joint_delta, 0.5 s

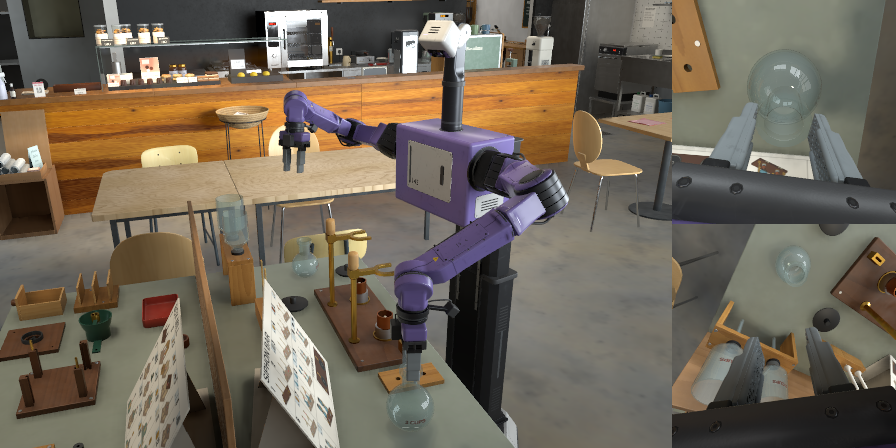R joints 128 102 78 124 49 135 126, 362 -418 386, 13 7 -99, -48 88 0, 42. L joints 114 60 39 85 -54 -73 6, 521 433 157, 0 0 -100, 50 87 0, 51. Torso joints 816. Base. Camera 1216 1296 917, -48 -80 -36, -86 52 -2

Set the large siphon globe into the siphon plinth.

R499504495503501491504500 L634567524652511346541490 T504 B500500500
